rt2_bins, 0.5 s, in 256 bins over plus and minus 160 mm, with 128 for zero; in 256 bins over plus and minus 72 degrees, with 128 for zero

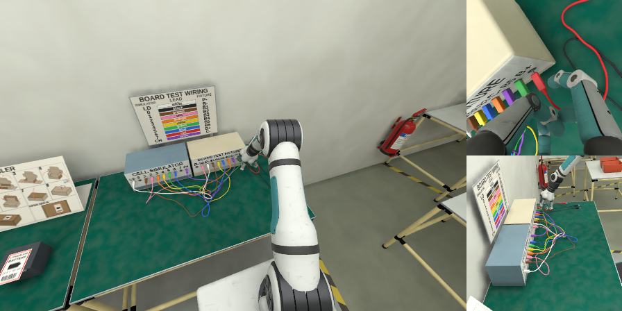R 769 -170 934, 50 4 -87, -87 5 -50, 39, tips 0 28 100, 19 -5 145, 16 22 109, -16 22 108, -21 -1 143. Base. Camera 22 159 1731, 69 -24 -68, -32 -95 0

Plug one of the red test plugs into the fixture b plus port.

0 125 128 128 128 128 130 191 128 128 128 127 127 129 128 128 128 128 128 128 135 128 129 128 128 128
